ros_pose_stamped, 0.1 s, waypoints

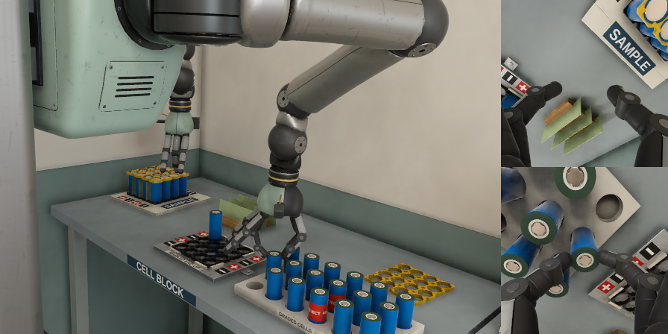R 421 -105 80, -3 3 -100, -64 76 4, 25, tips 0 -22 144, 23 96 135, 0 21 146, -23 97 134. L 548 346 156, 0 0 -100, 78 62 0, 47, tips 0 34 145, 23 -100 132, 0 -32 147, -23 -100 132. Base. Camera -371 -715 511, 73 64 -25, 67 -74 5
right_pose: {position: {x: 0.4211, y: -0.1045, z: 0.0804}, orientation: {x: 0.342, y: -0.939, z: -0.019, w: 0.008}}
right_gripper: {position: 0.0252}
right_thumb: {thumb_x: 0.0000, thumb_y: -0.0218, thumb_z: 0.1443}
right_index: {index_x: 0.0230, index_y: 0.0960, index_z: 0.1349}
right_middle: {middle_x: 0.0000, middle_y: 0.0211, middle_z: 0.1459}
right_ring: {ring_x: -0.0230, ring_y: 0.0966, ring_z: 0.1341}
left_pose: {position: {x: 0.5481, y: 0.3463, z: 0.1559}, orientation: {x: 0.433, y: 0.901, z: 0.001, w: 0.002}}
left_gripper: {position: 0.0474}
left_thumb: {thumb_x: 0.0000, thumb_y: 0.0335, thumb_z: 0.1449}
left_index: {index_x: 0.0230, index_y: -0.0998, index_z: 0.1317}
left_middle: {middle_x: 0.0000, middle_y: -0.0316, middle_z: 0.1468}
left_ring: {ring_x: -0.0230, ring_y: -0.0997, ring_z: 0.1317}
base: {forward: 0.0000, left: 0.0000, turn_left: 0.000}

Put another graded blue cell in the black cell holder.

right_pose: {position: {x: 0.4214, y: -0.1039, z: 0.1217}, orientation: {x: 0.341, y: -0.940, z: -0.018, w: 0.007}}
right_gripper: {position: 0.0103}
right_thumb: {thumb_x: 0.0000, thumb_y: 0.0038, thumb_z: 0.1335}
right_index: {index_x: 0.0230, index_y: 0.0877, index_z: 0.1403}
right_middle: {middle_x: 0.0000, middle_y: -0.0160, middle_z: 0.1269}
right_ring: {ring_x: -0.0230, ring_y: 0.0883, ring_z: 0.1403}
left_pose: {position: {x: 0.5477, y: 0.3464, z: 0.1562}, orientation: {x: 0.433, y: 0.901, z: 0.001, w: 0.002}}
left_gripper: {position: 0.0463}
left_thumb: {thumb_x: 0.0000, thumb_y: 0.0333, thumb_z: 0.1449}
left_index: {index_x: 0.0230, index_y: -0.1020, index_z: 0.1296}
left_middle: {middle_x: 0.0000, middle_y: -0.0311, middle_z: 0.1470}
left_ring: {ring_x: -0.0230, ring_y: -0.1020, ring_z: 0.1296}
base: {forward: 0.0002, left: 0.0002, turn_left: 0.000}
